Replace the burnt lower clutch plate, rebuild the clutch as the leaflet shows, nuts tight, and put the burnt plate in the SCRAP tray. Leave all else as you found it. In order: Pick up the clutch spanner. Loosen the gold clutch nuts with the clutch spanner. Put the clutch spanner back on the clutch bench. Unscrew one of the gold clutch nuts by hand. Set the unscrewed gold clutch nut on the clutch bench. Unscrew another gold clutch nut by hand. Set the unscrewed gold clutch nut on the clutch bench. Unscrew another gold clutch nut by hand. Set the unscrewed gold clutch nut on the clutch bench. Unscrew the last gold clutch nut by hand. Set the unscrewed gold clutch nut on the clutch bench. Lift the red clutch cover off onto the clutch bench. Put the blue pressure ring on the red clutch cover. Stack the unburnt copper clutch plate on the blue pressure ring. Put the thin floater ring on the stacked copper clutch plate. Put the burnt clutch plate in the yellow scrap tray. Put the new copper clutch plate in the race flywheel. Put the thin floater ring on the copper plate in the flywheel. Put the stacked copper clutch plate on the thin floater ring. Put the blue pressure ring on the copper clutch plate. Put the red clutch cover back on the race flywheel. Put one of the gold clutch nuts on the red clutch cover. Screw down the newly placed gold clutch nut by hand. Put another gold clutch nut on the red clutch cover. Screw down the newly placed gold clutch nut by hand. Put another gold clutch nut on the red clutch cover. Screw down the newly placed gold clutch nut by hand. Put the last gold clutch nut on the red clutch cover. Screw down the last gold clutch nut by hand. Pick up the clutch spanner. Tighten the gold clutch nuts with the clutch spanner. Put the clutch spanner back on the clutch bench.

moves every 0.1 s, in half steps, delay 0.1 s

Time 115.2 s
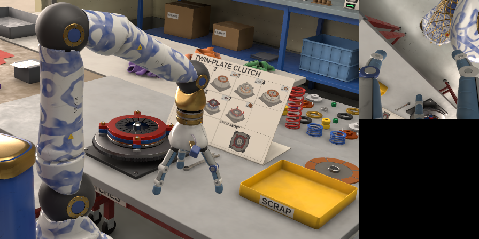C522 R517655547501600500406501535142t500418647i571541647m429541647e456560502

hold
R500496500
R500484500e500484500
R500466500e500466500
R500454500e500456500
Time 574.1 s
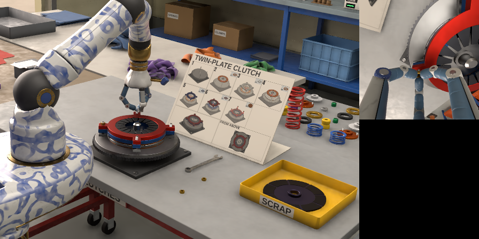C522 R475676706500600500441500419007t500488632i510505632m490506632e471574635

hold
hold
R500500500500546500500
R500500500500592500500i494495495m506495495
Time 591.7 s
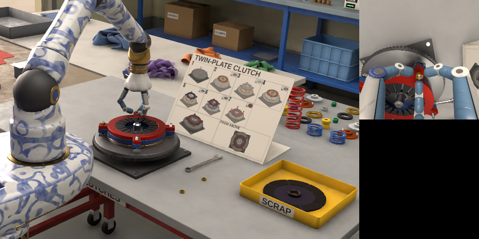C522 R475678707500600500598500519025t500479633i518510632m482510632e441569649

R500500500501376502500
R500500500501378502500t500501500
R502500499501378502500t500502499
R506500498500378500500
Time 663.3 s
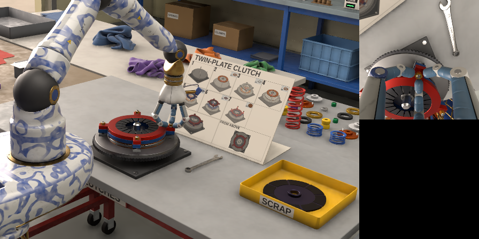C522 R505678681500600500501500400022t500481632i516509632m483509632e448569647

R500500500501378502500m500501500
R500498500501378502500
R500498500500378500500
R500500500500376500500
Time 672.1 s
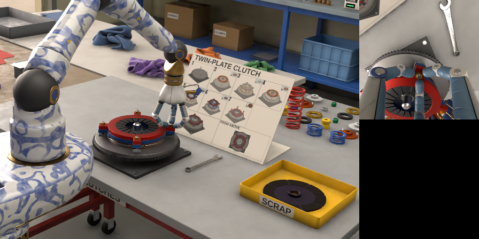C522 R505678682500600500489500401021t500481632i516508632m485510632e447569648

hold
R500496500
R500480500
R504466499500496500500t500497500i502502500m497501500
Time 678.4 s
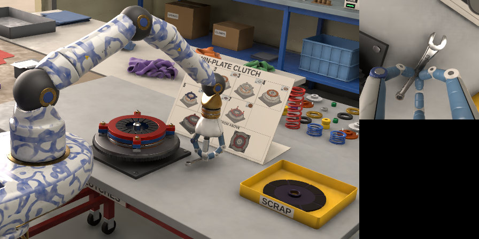C522 R535698666500600500575500434008t500481633i507505632m493505632e476586639

hold
hold
R500480500
R500458500
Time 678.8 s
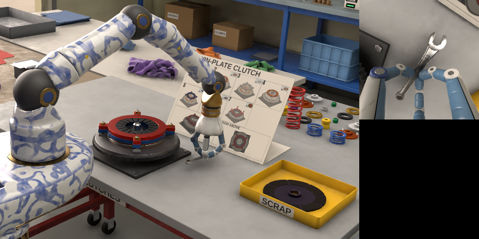C522 R535697666500600500575500434008t500481633i507505632m493505632e476585639

R500438500
R497426500
R490416498500498503500
R475412496498496504500
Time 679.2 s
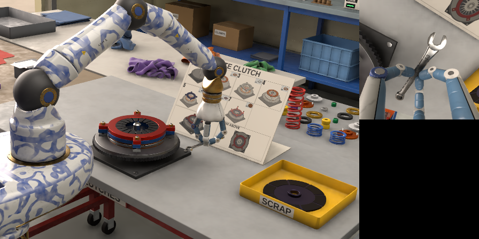C522 R535683666500600500575500434008t500481633i507505632m493505632e473578637

R447426491497490505500
R420444488497484508500
R400466486495480510500
R392484486494480511500
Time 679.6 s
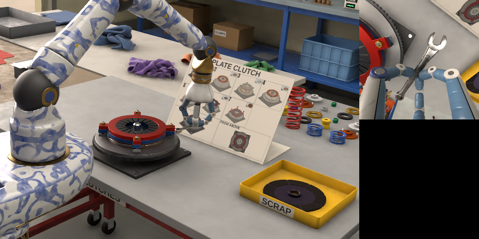C522 R522669664496600499580502441008t500481633i507505632m493505632e464566633

R390492484492478512500
R396496485492480512500
R417506488495484510500
R442518492495488507500
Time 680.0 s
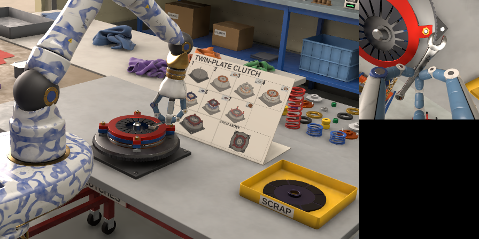C522 R500668661490599494588506452008t500481633i507505632m493505632e453557630

R469526495
R487528498
R497518500
hold
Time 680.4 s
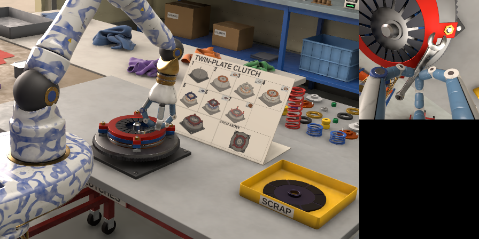C522 R494673660488599492589507456008t500481633i507505632m493505632e452556631

hold
hold
R500500500
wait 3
R502500499
R506504498
R509506498501498502500
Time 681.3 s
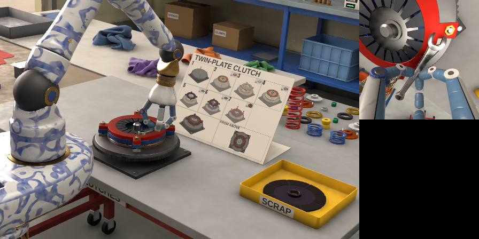C522 R495673660488599492589507456008t500481633i507505632m493505632e452557631

R510506499
R509504498
R509504498
R510504499
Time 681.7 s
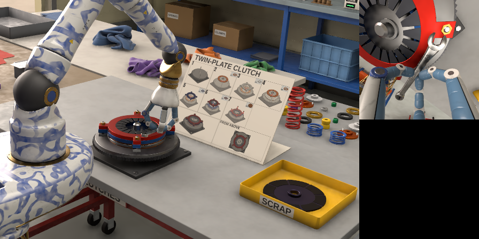C522 R496675660487599492590508457008t500481633i507505632m493505632e454558632

R508504503
R505504506
R504502507
R504500510
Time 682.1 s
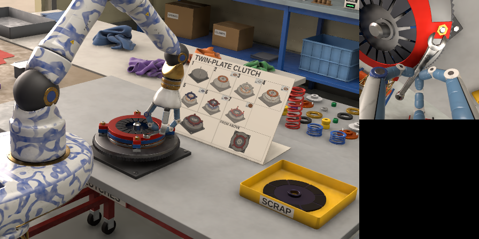C522 R498676661487599492590508457008t500481633i507505632m493505632e455559632

R502498511
R502498511
R502498511
R502500511
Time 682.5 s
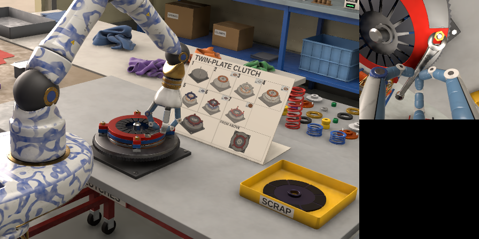C522 R499675663487599492590508457008t500481633i507505632m493504632e455560633

R501500510
R501500507
R500500500
R500500497
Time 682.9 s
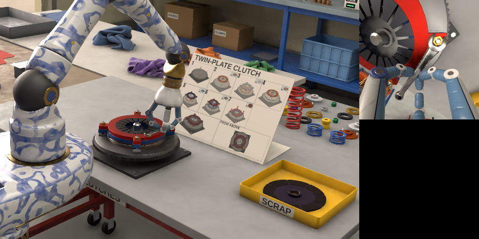C522 R499676664487599492590508457007t500481633i506505632m493505632e456561634

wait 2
R500498500
hold
R497498500500504500500
R490498504500518500500
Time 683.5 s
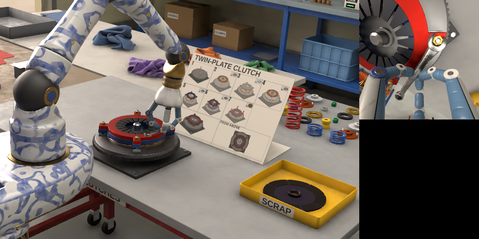C522 R499676664487599492590508457007t500481633i506505632m493504632e456561634

R481500509500532500500
R478500511500536500500
R478500511500538500500
R478500514500538500500
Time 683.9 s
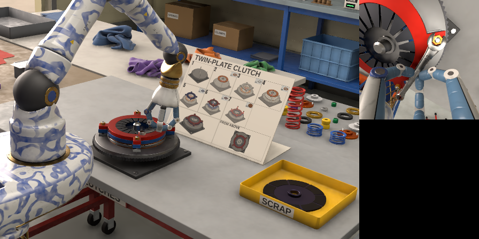C522 R496676665486599495580508441007t500481633i506505632m493505632e454560634

R478500517500538500500
R477498520500538500500
R479498521500538500500t500504498i496495497m504495497
R479500524500536500500t500504498i495494496m505494496
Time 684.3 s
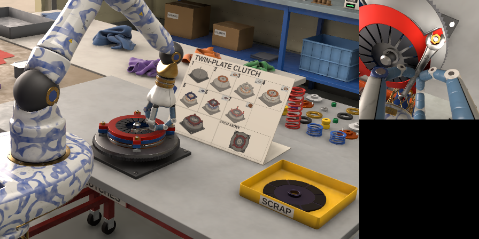C522 R492676668485599499561508421008t500483632i506507632m494507632e451559635

R480500523500532500500m505492496
R486500518500520500500
hold
Rt500503498i494492495m505491495
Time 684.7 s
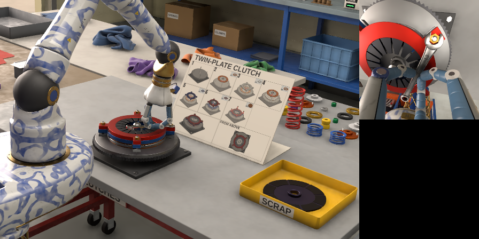C522 R490675671485599501542508410009t500484632i506508633m494509633e449559636

hold
hold
R492502512500504500500
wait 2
R492502509500496497500
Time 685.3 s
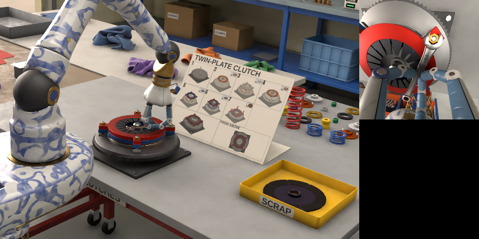C522 R490675671485599502540507409009t500485632i506509633m494510633e448559637

R494504508500492494500
R498504504499484490500
R501506502499478487500
R503508497500476484500
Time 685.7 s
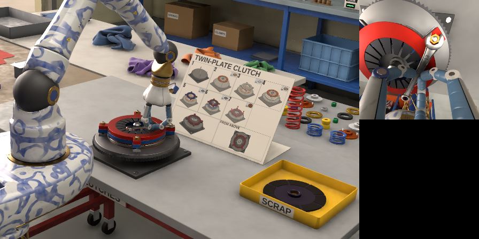C522 R490676670489599501545506411009t500484632i506509633m494510634e447559637

R505508496501478486500
R505506496501484489500
R504504499501490492500i495494495
R503500500499494496500t500502499i500497497m501497497
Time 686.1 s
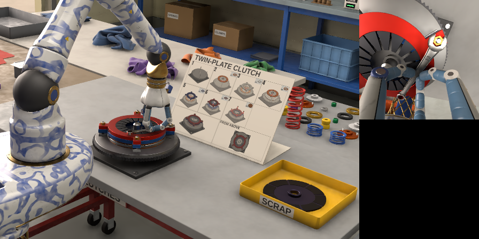C522 R491677669498600500558501419008t500483632i505507633m493507633e445557636

Rt500496500i510502499m492502499
R503500500t500492501i516506499m486506499
Rt500492502i516506500m486506500
Rt500496500
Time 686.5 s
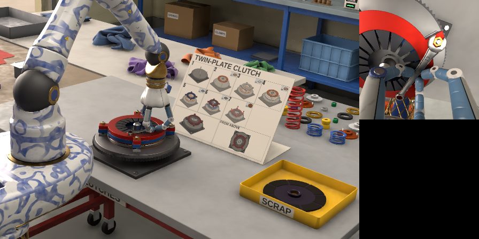C522 R491678669500600499560499420018t500479633i513508632m487508632e444557636

Ri504502500m496502500
Ri501500500
hold
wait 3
R497502497
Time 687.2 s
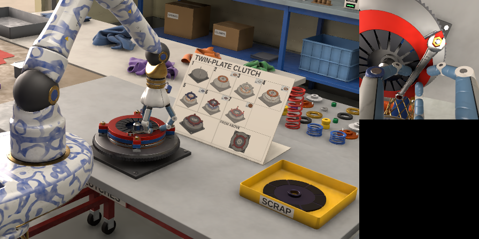C522 R492678669500600499560499420035t500475633i522513632m478513632e444557636

R498504494
R499504496
R499504498t500503500i498499500m502499500
Rt500505500i496498500m504498500
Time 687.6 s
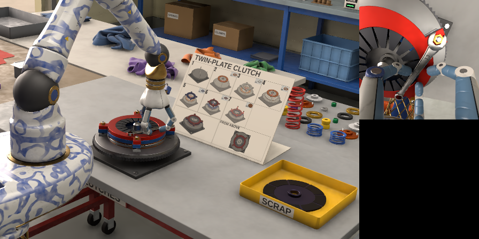C522 R491678669500600499560499420034t500475633i522513632m478513632e444557636

R500502500t500505500
Rt500504500i496498500m504498500
Rt500503500i496498501m504498501
Rt500497500m504498501
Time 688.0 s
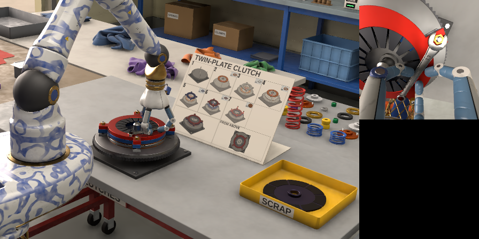C522 R491679669500600499560499420024t500481633i518510632m482510632e445558636

Ri496498501m504498501
Rt500497500i496498500m504497500
Ri496498500m504497500
Ri496498500m504497500
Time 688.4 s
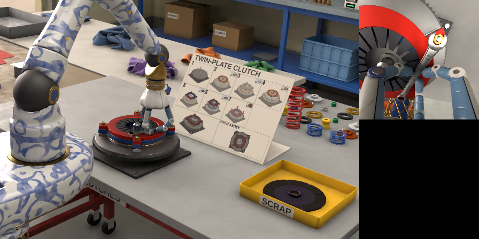C522 R491679668500600499560499420019t500478633i513508632m487508633e445557636

Ri496498500m504498500
Ri496498500m504498500
Ri496498500m504498500
Ri497498501m504498501
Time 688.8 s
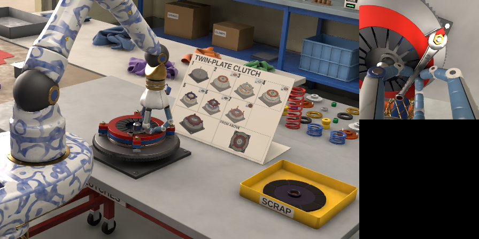C522 R491679668500600499560499420012t500478633i509505632m492505632e445558636

R500504500i497497501m504498501
Ri496497500m503498500
Rt500505499i498499498m502499498
Rt500507498i496498496m504498496
hold
Ri495497497m505497497
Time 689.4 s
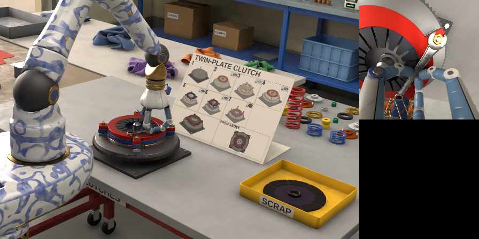C522 R491679668500600499560499420009t500479633i507504632m493504632e445558636

Rt500505498
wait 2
R495502494
R491502489
R488500486
R488498486500500500500
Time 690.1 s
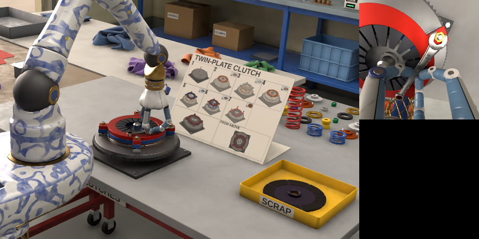C522 R490679668500600500560499420008t500480633i507505632m494504633e444557636

R492490488
R495480491
R497474497
R499476498
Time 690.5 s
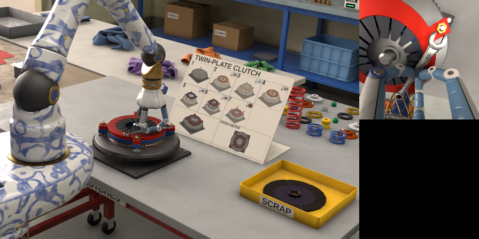C522 R489676665500600500560500420008t500480633i507504633m494504633e443554633

R500484500
hold
hold
hold
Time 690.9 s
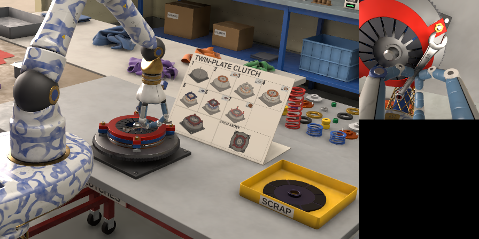C522 R488673665500600500560499420007t500480633i507504633m494504633e441553632

R501482502
R502468506501496502500
R503468513501476502500
R506478522498454501500
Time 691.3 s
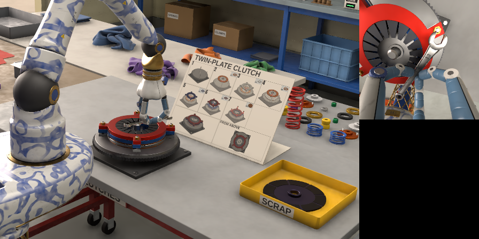C522 R489669666500600500562500422007t500480633i507504633m493504633e441552630

R509488532497440503500
R510496536495434504500
R512500538497430503500
R510500539498428504500
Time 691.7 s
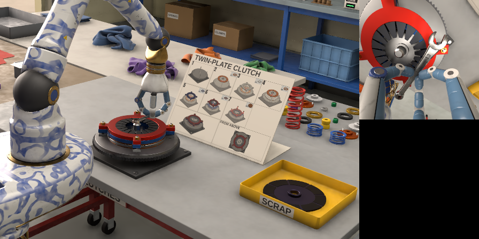C522 R491667673499600497590500456007t500480633i507504633m494504633e443553631

R509500537497430503500
R509500537498430501500
R510500539498430501500
R510500539497430500500
